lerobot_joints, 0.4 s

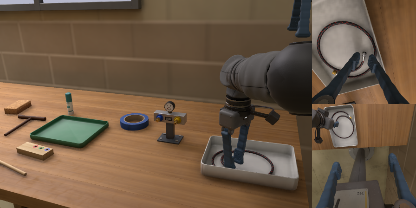R joints 118 33 -74 118 -101 131 -137, 327 -94 375, 0 0 -100, 5 -100 0, 124. L joints 92 30 -106 108 -119 90 -159, 468 87 39, 0 0 -100, 52 86 0, 22. Camera 446 814 485, 30 -88 -36, -95 -31 -3
{"right_j1.pos": 117.8, "right_j2.pos": 32.7, "right_j3.pos": -73.8, "right_j4.pos": 118.3, "right_j5.pos": -101.1, "right_j6.pos": 131.1, "right_j7.pos": -136.8, "right_grip.pos": 100, "left_j1.pos": 92.4, "left_j2.pos": 29.7, "left_j3.pos": -105.5, "left_j4.pos": 108.1, "left_j5.pos": -119.1, "left_j6.pos": 90.3, "left_j7.pos": -159.3, "left_grip.pos": 18}

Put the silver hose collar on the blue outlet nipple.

{"right_j1.pos": 117.8, "right_j2.pos": 32.7, "right_j3.pos": -73.8, "right_j4.pos": 118.3, "right_j5.pos": -101.1, "right_j6.pos": 131.1, "right_j7.pos": -136.8, "right_grip.pos": 100, "left_j1.pos": 91.2, "left_j2.pos": 29.4, "left_j3.pos": -106.1, "left_j4.pos": 107.6, "left_j5.pos": -120.0, "left_j6.pos": 89.2, "left_j7.pos": -158.8, "left_grip.pos": 18}
